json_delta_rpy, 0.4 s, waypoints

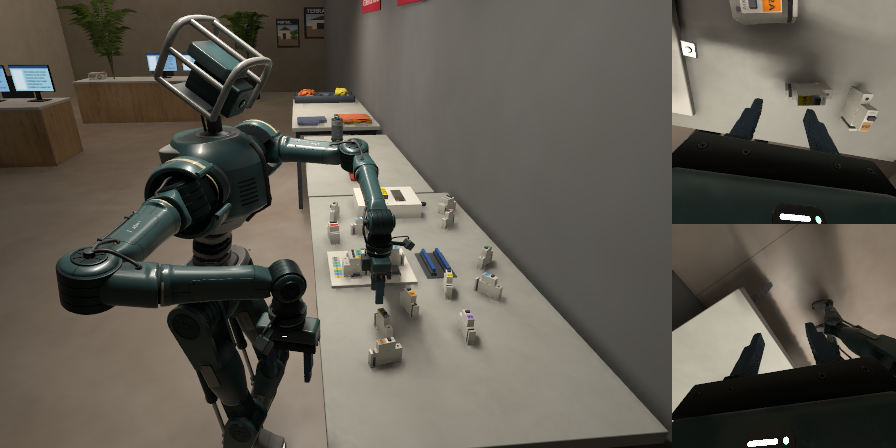R 330 -413 145, -1 -1 -100, -100 0 1, 58. L 466 -51 106, 0 -1 -100, 27 -96 1, 58. Base. Camera 534 -1012 752, -17 89 -42, 98 18 0

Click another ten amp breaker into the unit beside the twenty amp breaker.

{"right": {"position": {"x": -0.1, "y": 0.2, "z": 0.0}}, "left": {"position": {"x": 14.9, "y": -37.6, "z": -7.4}, "rotation": {"roll": -0.2, "pitch": 0.1, "yaw": 13.6}}}
